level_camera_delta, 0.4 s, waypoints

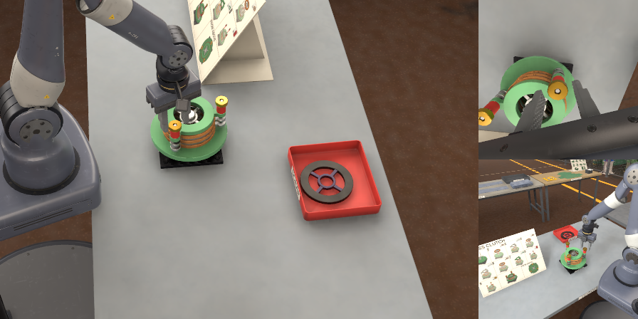R -79 1323 1204, 1 100 0, -84 1 -54, 42. Base. Camera 2277, 4 77 64, 100 -5 0

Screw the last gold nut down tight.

R500511500500500500500 B500500500
